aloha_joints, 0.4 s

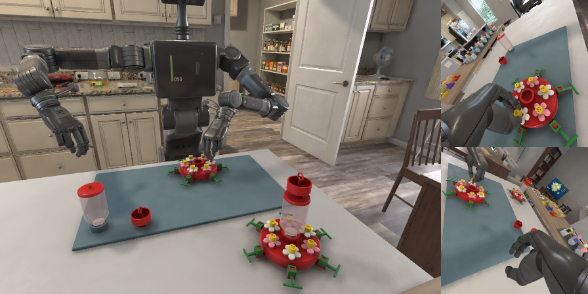R joints 111 87 -120 102 112 -50 -40, 408 -409 164, -1 1 -100, 71 70 0, 24, tips 15 27 125, 23 66 125, 6 67 125, -10 40 66, -22 39 60. L joints 44 33 -61 119 41 -72 23, 382 26 83, -1 0 -100, -66 75 1, 7, tips 14 -35 125, 24 -57 125, 6 -56 125, -10 -41 57, -22 -42 52. Torso joints 328. Base. Camera 1160 -195 462, -87 29 -39, 31 95 2
[0.763, 0.580, -1.072, 2.085, 0.722, -1.255, 0.395, 0.07, 0.014, -0.035, 0.125, 0.024, -0.057, 0.125, 0.006, -0.056, 0.125, -0.010, -0.041, 0.057, -0.022, -0.042, 0.052, 1.941, 1.517, -2.089, 1.780, 1.962, -0.870, -0.696, 0.25, 0.015, 0.027, 0.125, 0.023, 0.066, 0.125, 0.006, 0.067, 0.125, -0.010, 0.040, 0.066, -0.022, 0.039, 0.060, 0.328, 0.000, 0.000, 0.000]

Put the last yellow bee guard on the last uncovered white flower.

[0.761, 0.578, -1.075, 2.071, 0.720, -1.243, 0.387, 0.00, 0.016, -0.044, 0.122, 0.023, -0.052, 0.124, 0.006, -0.052, 0.124, -0.010, -0.041, 0.058, -0.021, -0.041, 0.052, 1.941, 1.517, -2.089, 1.780, 1.961, -0.870, -0.696, 0.26, 0.015, 0.027, 0.125, 0.024, 0.067, 0.126, 0.006, 0.066, 0.125, -0.010, 0.040, 0.066, -0.021, 0.039, 0.059, 0.328, 0.000, 0.000, 0.000]
